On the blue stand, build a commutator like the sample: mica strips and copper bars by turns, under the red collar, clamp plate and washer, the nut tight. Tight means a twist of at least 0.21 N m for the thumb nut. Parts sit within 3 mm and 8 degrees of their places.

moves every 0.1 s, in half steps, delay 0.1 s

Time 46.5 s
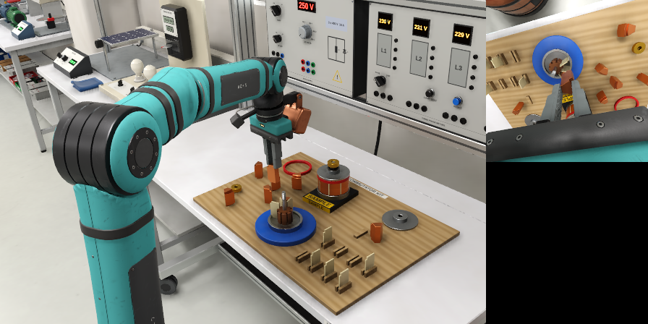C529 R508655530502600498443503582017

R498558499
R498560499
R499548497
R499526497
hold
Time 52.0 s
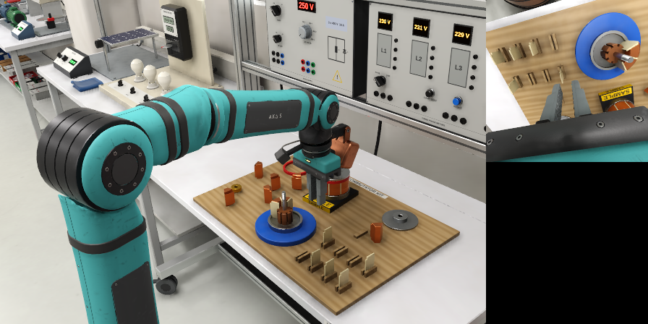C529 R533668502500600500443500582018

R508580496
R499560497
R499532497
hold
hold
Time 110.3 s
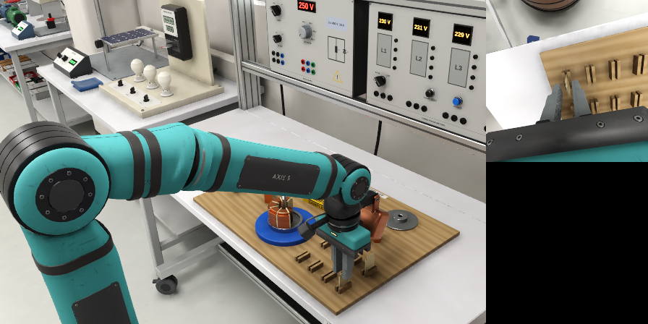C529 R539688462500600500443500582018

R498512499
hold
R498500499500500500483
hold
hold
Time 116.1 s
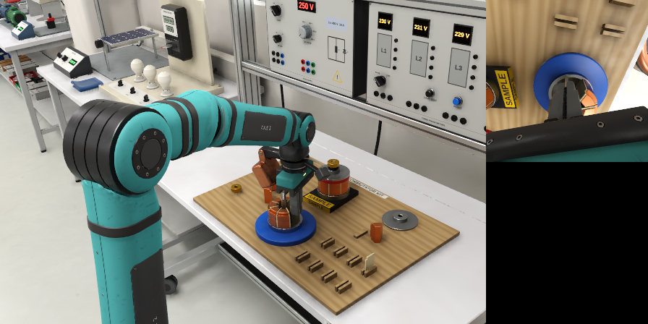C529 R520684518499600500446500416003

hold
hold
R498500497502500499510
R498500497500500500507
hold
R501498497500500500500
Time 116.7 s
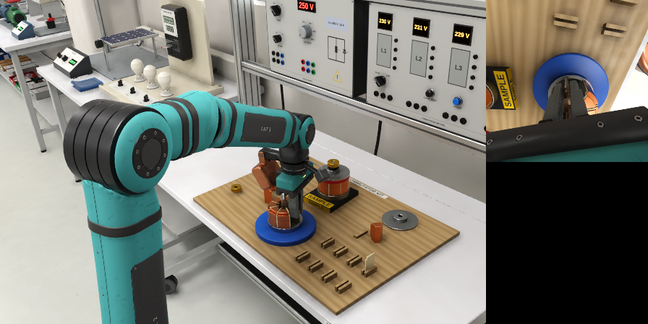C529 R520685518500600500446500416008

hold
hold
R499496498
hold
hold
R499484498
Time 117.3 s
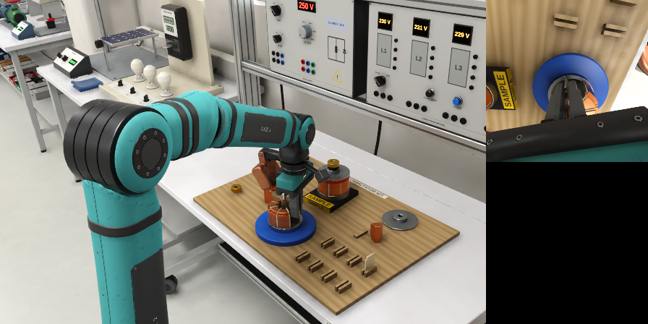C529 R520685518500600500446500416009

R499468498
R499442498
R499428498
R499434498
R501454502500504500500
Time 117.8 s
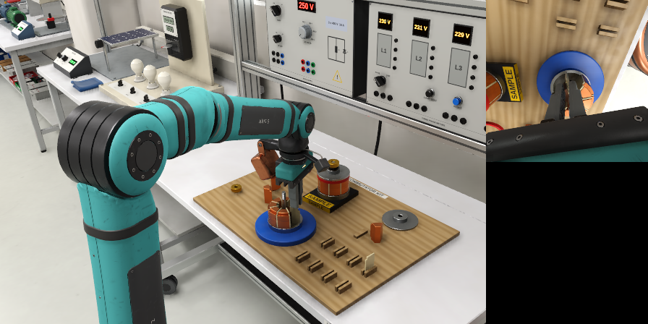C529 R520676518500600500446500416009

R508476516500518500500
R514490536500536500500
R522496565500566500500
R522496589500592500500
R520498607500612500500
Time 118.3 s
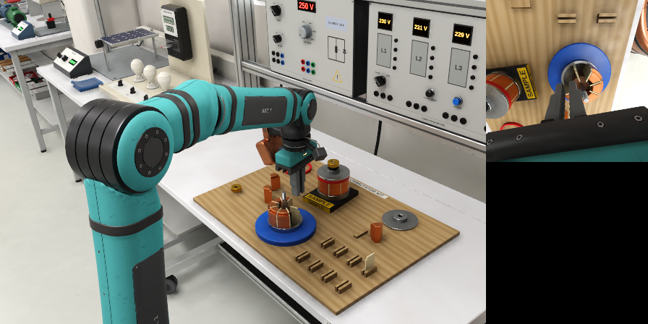C529 R523672525500600500428500431009

R510498614500622500523
R499498615501626498500
R485498614501628498500
R470500611502628498500
R455508607502628500500
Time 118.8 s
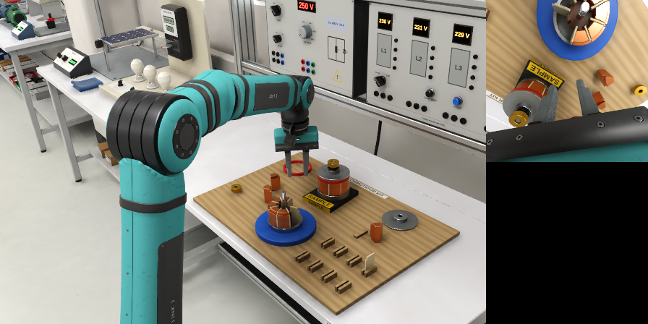C529 R523672549500600500401500512032

R442522600502626500500
R432536593500620500500
R436546575500600500500
R447546555500576500500
R465536531503546500500
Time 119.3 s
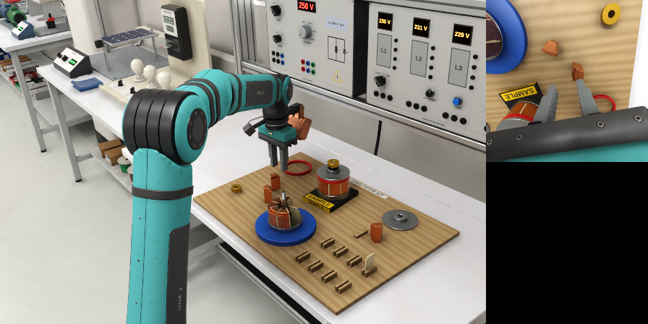C529 R512679569500600499442501582032

R481524514502524501500
hold
R498502499
hold
hold
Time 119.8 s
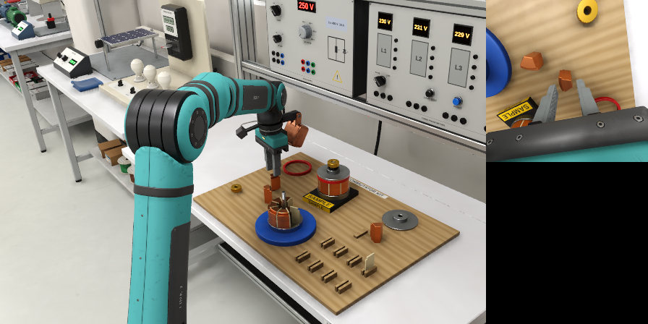C529 R508683572500600500456500590032

R499506497
R499516497501498498500
R499518497
R498512499
R499504497
hold
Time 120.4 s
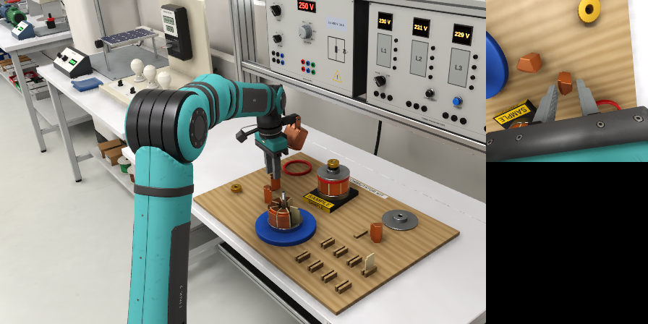C529 R508686572501600500455500589032

hold
R499496497500500500468
hold
hold
hold
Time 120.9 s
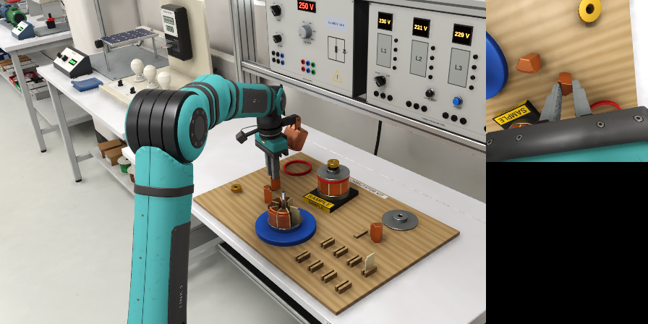C529 R508687572501600500455500589017

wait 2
R501494498
R502484496
R505466489
R514438467502498501500
R526412439502496501500
R539394405502494501500
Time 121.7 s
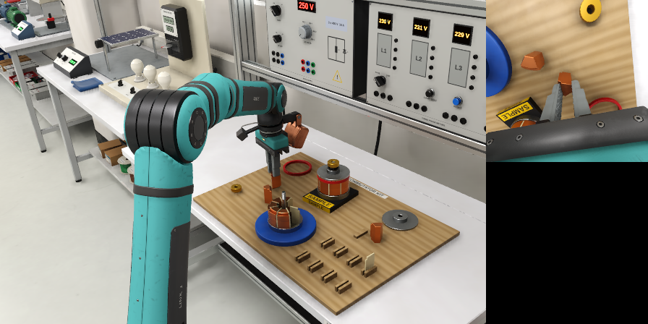C529 R509683570500600500455500589017

R545388379502490501500
R544390358502490501500
R535396348502488501500
R523418343500488500500
R513444343500488500500
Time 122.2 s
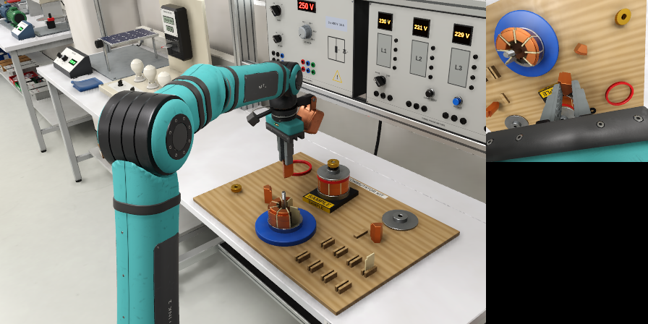C529 R517662547499600502449498586017

R503470354500490500500
R495486374500492500500
R493494409500494500500
R493500442
R496510471
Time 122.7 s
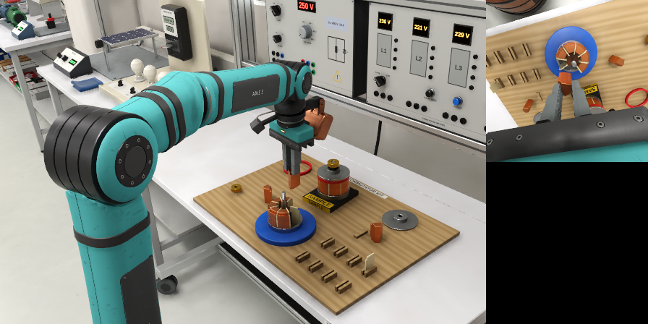C529 R519655519499600503444497582017

R497526486
R499548494500498500500
R499564497
R500558497
R500538497
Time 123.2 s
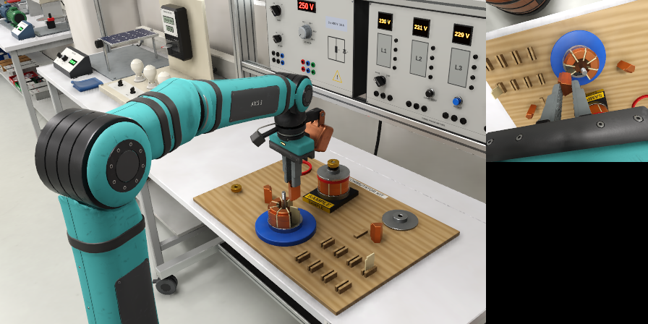C529 R518662515499600502442497582017

hold
hold
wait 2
R498498499
R498502499
R498506499
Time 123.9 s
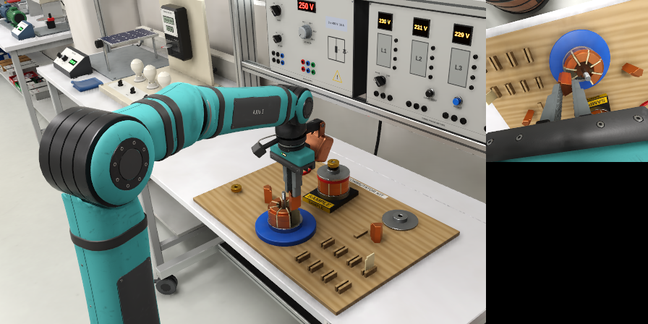C529 R518667515499600502442497582017

R497510498
R497512498
R497512498
R498510499501502498500
R498510499
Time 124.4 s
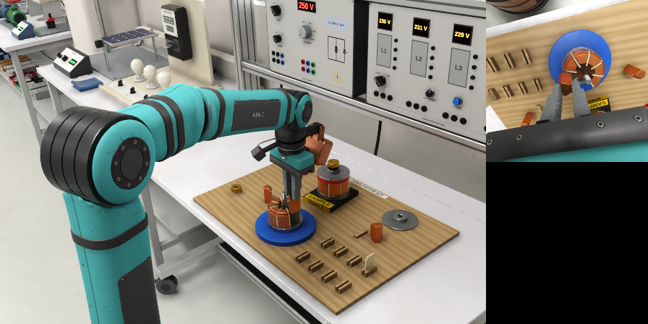C529 R518670515499600502442497582017

R498510499
R497510500
R497510501
R497510501
R498512499
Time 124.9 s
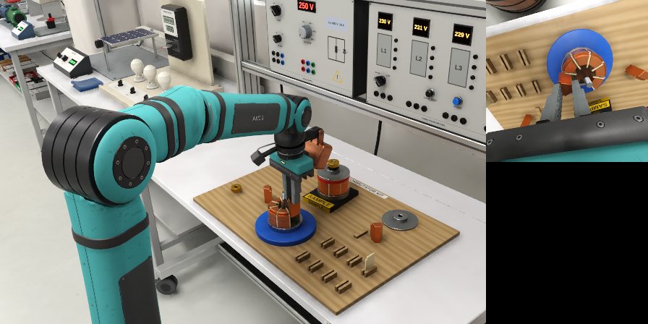C529 R518672516499600503443497582017

R498512499
R497512501
R497510501
R497510501
R498510499
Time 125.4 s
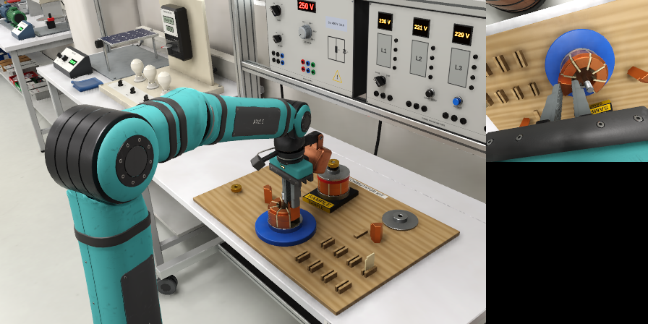C529 R517676516499600503443497582017

R497510501
R497510501
R498510499
R498508499500500500508
R499504497
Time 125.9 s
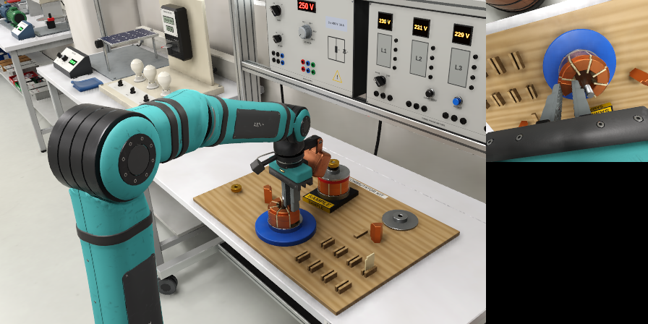C529 R517679517499600503443497582017

R499502497500500500510
R499498497500500500503
hold
hold
hold
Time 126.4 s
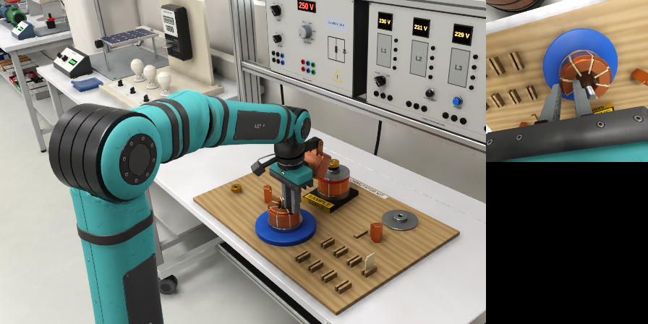C529 R517680517499600503443497582021

hold
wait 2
R501480496
R503466492
R504458491
R509464487
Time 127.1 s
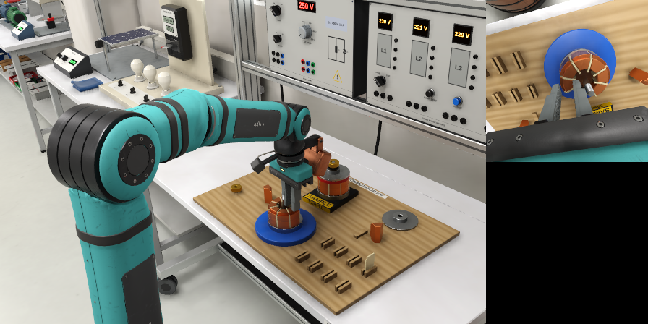C529 R517677516499600503443498582021

R522476472
R540488452
R565494424498500499500
R583498405498500499497
R596496389
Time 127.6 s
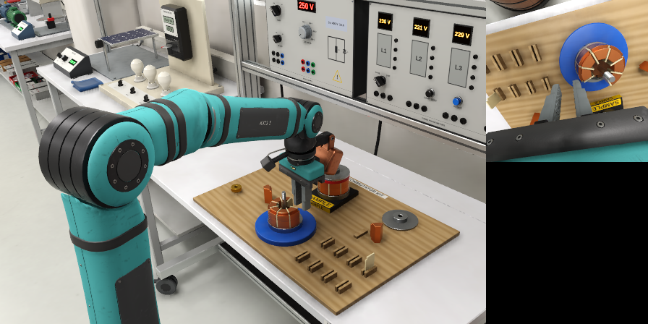C529 R525673508499600502443498582021

R601496383497500498500
R603496379
R602498381
R593498391
R579498407497498498500
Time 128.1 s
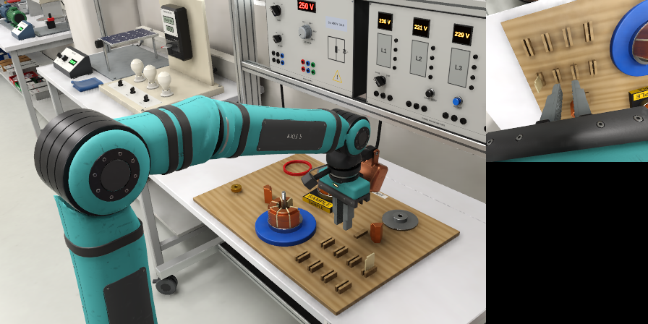C529 R546673484500600502443498582018

R556498434
R534500458
R515506482
R506516492
R501538498
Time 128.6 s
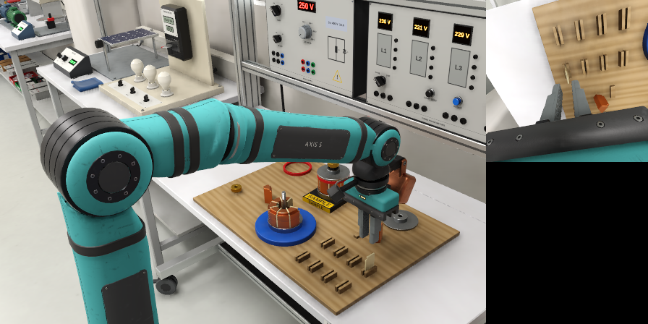C529 R555674473500600500442500582018

R498554499
R498552499
R498536499
R498518499
hold
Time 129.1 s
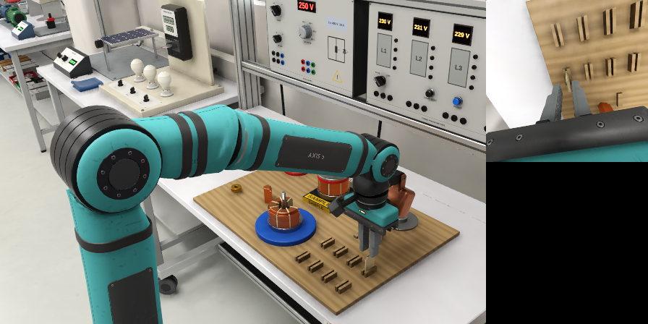C529 R556683473500600500442500582018

hold
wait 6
R499510502500502500500
R499524502
R499534502499502502500
R498536499
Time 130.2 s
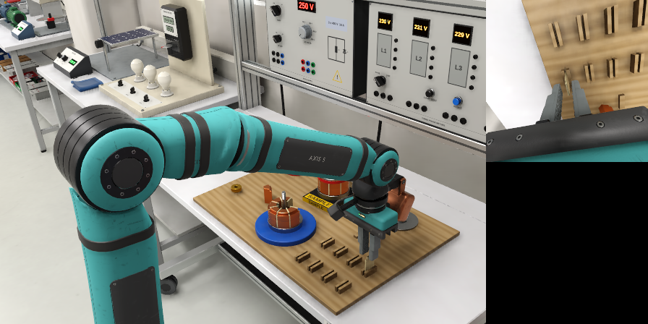C529 R556686474500600500443500582018

R497524498
R497514498
hold
R500500500500500500483
hold
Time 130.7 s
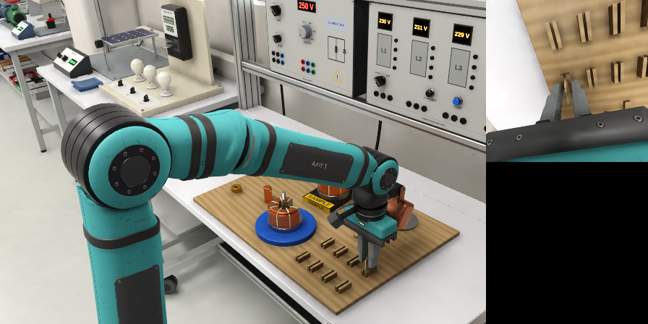C529 R555690474500600500443500582017

hold
R498498499
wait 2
R498496499
R498484499
R498466499
R498438499
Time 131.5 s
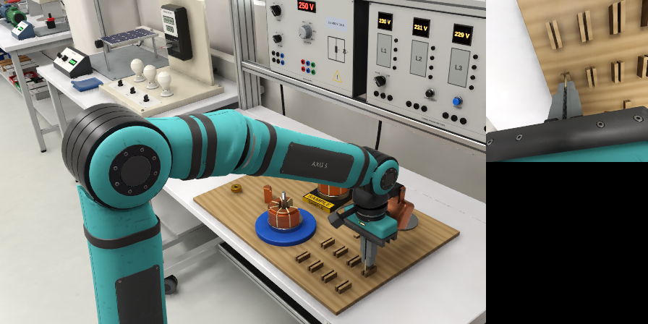C529 R555690474500600499443500582003

R498416499501498498500
R495400507500490500500
R494396520500474500500
R485414541500448500500
R479436560500420500500
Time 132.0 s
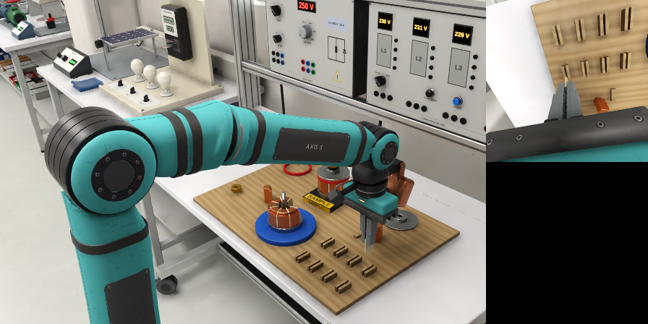C529 R555674475500600500439500579003

R469462577500396500500
R465480587501382502500
R458494591501376502500
R453498591501372502500
R449500587500372502500
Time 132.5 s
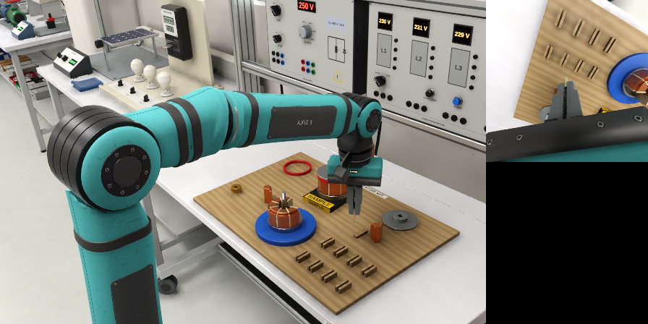C529 R549665490500600499402500521003

R444498583500370502500
R442498582502372500500
R439498580502370501500
R435500578502372501500
R433500574502372501500
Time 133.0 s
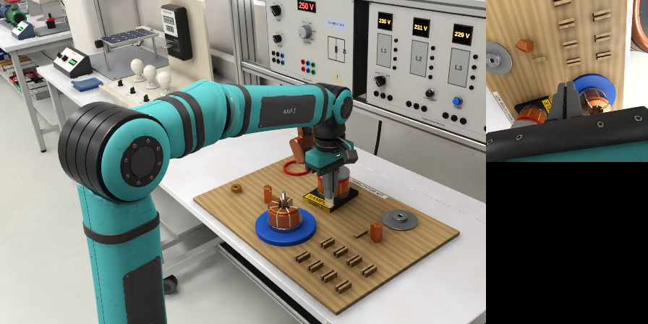C529 R538665508501600500425500434003

R430498570501376502500
R431496563501382502500
R441496552500402500500
R454498536500428500500
R474498519500458500500
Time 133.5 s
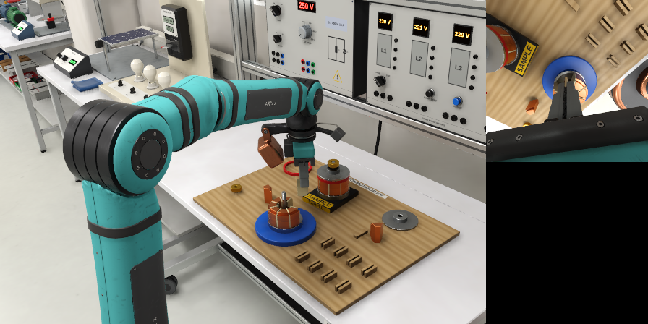C529 R525666522500600500502500400003

R487500508
R496512501500492500500
R498526498
R498540498
R498546498
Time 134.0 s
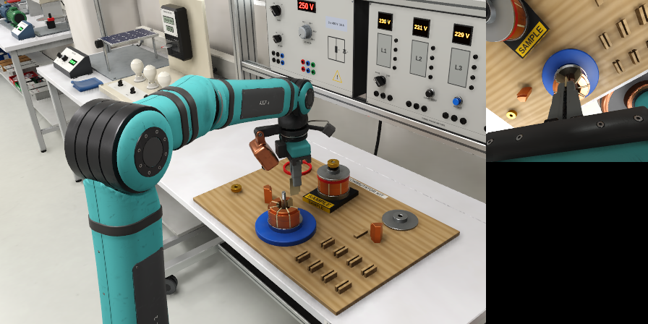C529 R521668525500600500521500402003

R500534498
R499520496
hold
R498498498
hold
